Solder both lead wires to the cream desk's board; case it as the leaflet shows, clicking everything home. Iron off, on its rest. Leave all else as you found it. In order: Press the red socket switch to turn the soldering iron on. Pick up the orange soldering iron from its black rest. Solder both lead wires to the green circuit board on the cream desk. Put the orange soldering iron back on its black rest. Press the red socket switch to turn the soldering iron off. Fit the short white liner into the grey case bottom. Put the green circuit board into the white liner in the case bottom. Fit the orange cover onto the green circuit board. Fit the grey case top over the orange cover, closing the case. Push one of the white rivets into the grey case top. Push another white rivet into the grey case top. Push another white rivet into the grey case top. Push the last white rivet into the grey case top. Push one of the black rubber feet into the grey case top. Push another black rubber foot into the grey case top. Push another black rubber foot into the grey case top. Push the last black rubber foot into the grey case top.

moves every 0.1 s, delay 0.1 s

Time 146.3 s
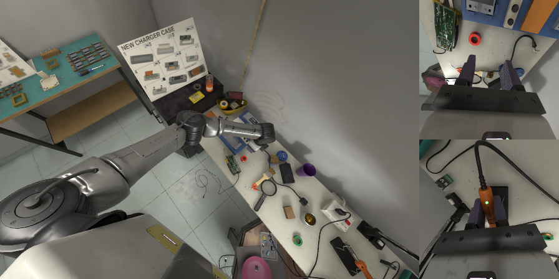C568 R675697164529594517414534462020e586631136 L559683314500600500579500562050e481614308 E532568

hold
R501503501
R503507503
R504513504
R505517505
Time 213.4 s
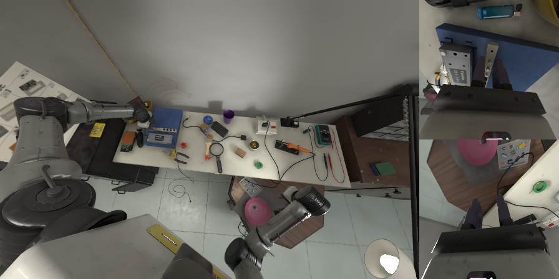C568 R589681247500600500439500579030e531662197 L409701352500600500510500599018e373597307 E532568

L501505501
L501509501
L502510501
L501508501
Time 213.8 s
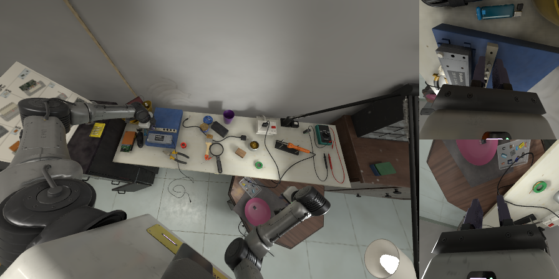C568 R589681247500600500439500579030e531662197 L409703352500600500510501599018e374598308 E532568

L500504501
hold
L500500500
L500500500500500500482
hold
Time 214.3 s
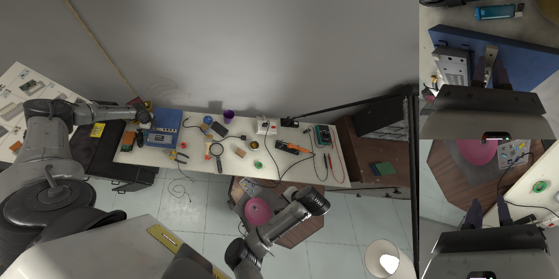C568 R589681247500600500439500579030e531662197 L410705353500600500510500599018e375600308 E532568

L500500500
hold
hold
hold
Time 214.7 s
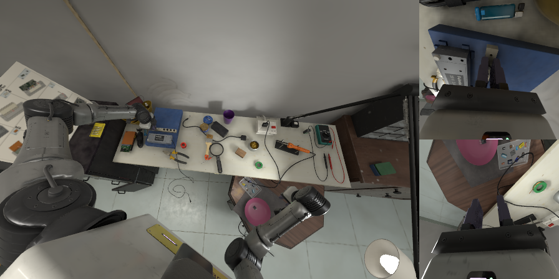C568 R589681247500600500439500579030e531662197 L410705352500600500510500599008e375600308 E532568

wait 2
L500496500
L500490500
L500483500
L499480498
